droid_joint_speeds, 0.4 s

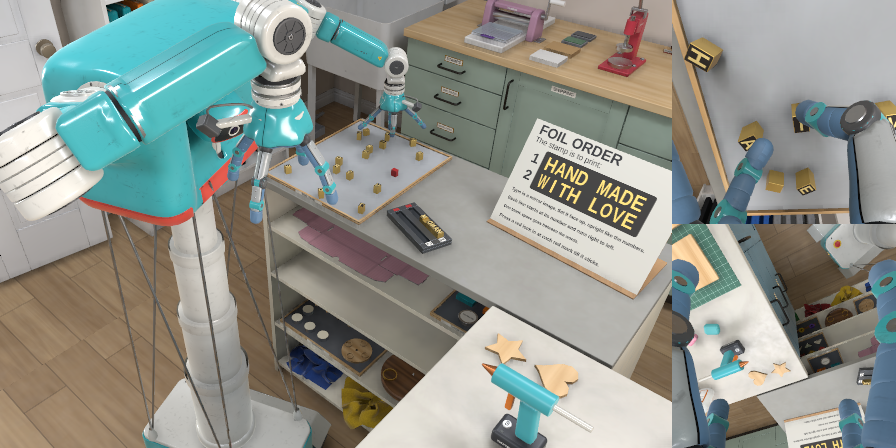R joints 98 78 -62 108 -63 107 147, 380 -300 524, 0 0 -100, 0 100 0, 126, tips 0 -73 123, 72 0 123, 0 72 123, -72 0 123. L joints -8 76 -17 69 -95 62 -88, 250 700 70, 0 0 -100, 38 -92 0, 27, tips 0 20 123, 96 0 108, 0 -20 124, -94 0 110. Torso joints 648. Base. Camera 699 -923 990, -29 74 -61, 93 36 1

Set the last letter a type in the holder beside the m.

[0.00, 0.00, 0.00, 0.00, 0.00, 0.00, 0.00, 0.00, 0.000, 0.000, 0.000, 0.000, 0.000, 0.000, 0.000, 0.000, 0.000, 0.000, 0.000, 0.000, 0.08, -0.10, -0.02, -0.51, 0.12, -0.02, -1.18, 0.79, 0.000, 0.000, 0.000, 0.000, 0.000, 0.000, 0.000, 0.000, 0.000, 0.000, 0.000, 0.000, 0.000, 0.000, 0.000, 0.000]
